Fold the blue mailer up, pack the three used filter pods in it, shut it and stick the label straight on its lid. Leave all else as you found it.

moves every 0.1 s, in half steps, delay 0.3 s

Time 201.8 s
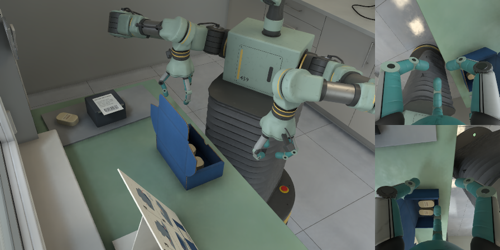C539 R494670510500600500600500501081t500451646i542524646m458524646e444624551 L562665429495600504418498443037t500527633i523487633m477487632e635614429

R328506500498440501500
R326506492499442503500
R327506490499442503500
R326506488499442503500
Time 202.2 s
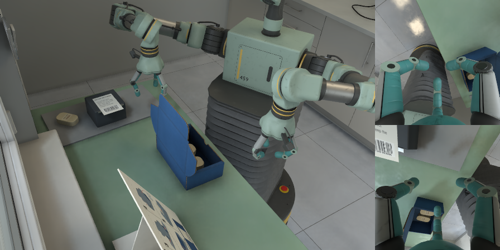C539 R469671514501600500593499536083t500450647i543525646m457525646e441627575 L562664429495600504418498443037t500527633i523487633m477487632e635614429

R327506485499442503500
R327504485499442503500
R329504484500442504500
R334508486500446504500
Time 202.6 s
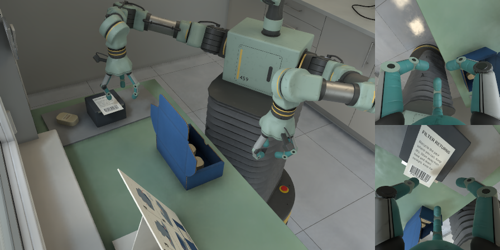C539 R442673512502600500578499562083t500450647i543525646m457525646e441628581 L562665429495600504418498443037t500527633i523487633m477487632e635614429

R340512488500450504500
R349520489499456503500
R367524491497464504500
R407520495498476505500
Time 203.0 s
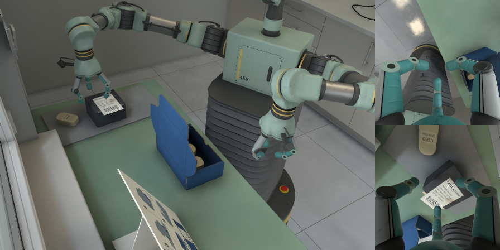C539 R415674510502600500556499583083t500450647i543525646m457525646e441626576 L562665429495600504418498443037t500527633i523487633m477487632e635614429

R448510496
R480502497500494504500
hold
hold
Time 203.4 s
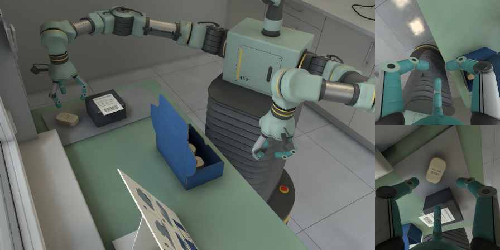C539 R397678509502600500541499591083t500450647i543525646m457525646e441626563 L562665429495600504418498443037t500527633i523487633m477487632e635614429

hold
R498526501500494500500
R493556504500488500500
R489580506500482500500
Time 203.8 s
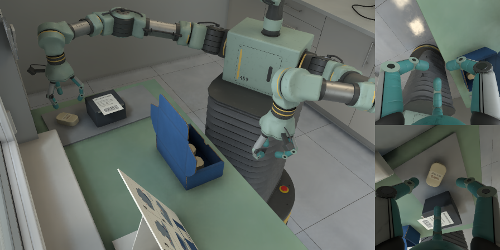C539 R394678509500600500539500592083t500450647i543525646m457525646e441626561 L562664429495600504418498443037t500527633i523487633m477487632e635614429

R489586506500482500500
R493576504
R497564504
R501554502498496501500
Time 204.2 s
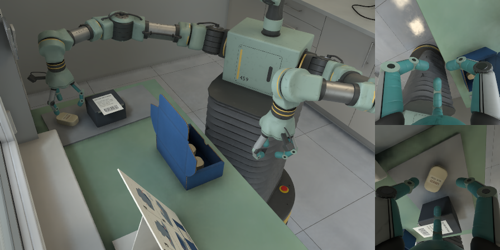C539 R392687509500600500533500594083t500450647i543525646m457525646e441630560 L562665429495600504418498443037t500527633i523487633m477487632e635614429

R503546501
R503532501
hold
hold
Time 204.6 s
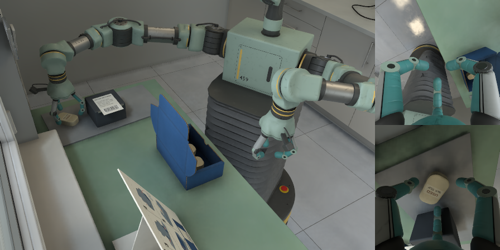C539 R391698509500600500529500596083t500450647i543525646m457525646e440636561 L562665429495600504418498443037t500527633i523487633m477487632e635614429

hold
hold
hold
hold
R505498502
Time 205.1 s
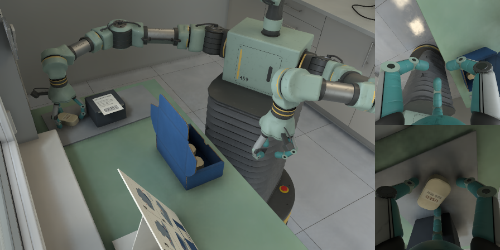C539 R391701509500600500528500596083t500450647i543525646m457525646e440638561 L562665429495600504418498443037t500527633i523487633m477487632e635614429

Ri501500501
hold
hold
R503498501
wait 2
Rt500504500i497498500m504498500
Rt500505500i496498500
Rt500505500m504497500
Rt500505498i496498500m504497499
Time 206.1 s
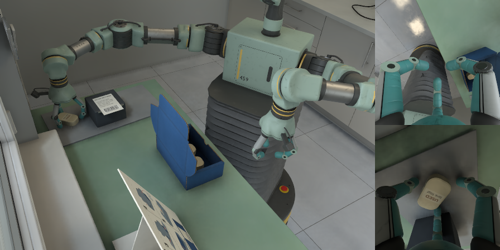C539 R392701509500600500528500596084t500450647i544525647m457525646e440638561 L562665429495600504418498443037t500527633i523487633m477487632e635614429

Rt500505496i496498500m504497497
Rt500505495m506497494
Rt500505494i496498500m505498494
Rt500504494m504498494
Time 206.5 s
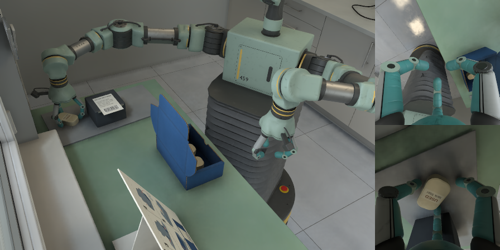C539 R391701509500600500529500596076t500456646i543524647m461522646e440638561 L562665429495600504418498443037t500527633i523487633m477487632e635614429

Rt500502499i499500500m500499500
Rt500503501i493496499m504497500
Rt500506501i487493498m509494499
Rt500509499i483491497m513492497
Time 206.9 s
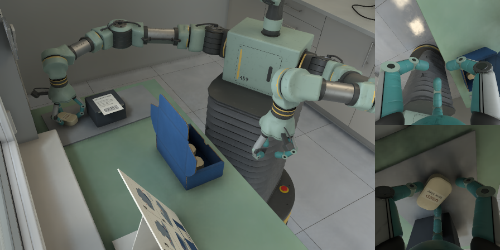C539 R391701509500600500529500596068t500462639i542524647m467520639e440638561 L562665429495600504418498443037t500527633i523487633m477487632e635614429

Rt500509498i489494498
Rt500509496i492495499m511492495
Rm510491495
hold
